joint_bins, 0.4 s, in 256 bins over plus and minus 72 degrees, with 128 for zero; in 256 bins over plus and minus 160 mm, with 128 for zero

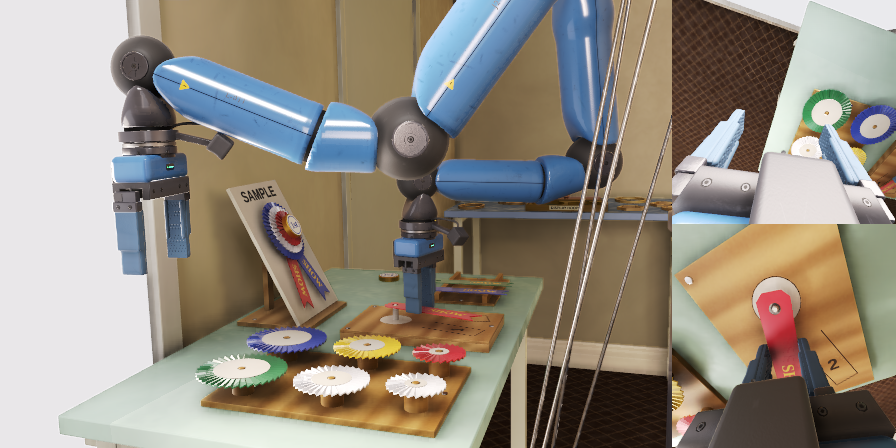R joints -21 -14 107 0 -93 43, 331 -119 57, 0 0 -100, -37 -93 0, 35. L joints 14 29 84 0 -113 -14, 578 343 228, 0 0 -100, 0 -100 0, 94. Torso joints 845. Base. Camera 143 1074 375, 27 -95 -14, -96 -27 -4

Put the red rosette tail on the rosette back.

128 129 121 128 134 128 125 128 128 128 128 128 128 255 128 128 128 128
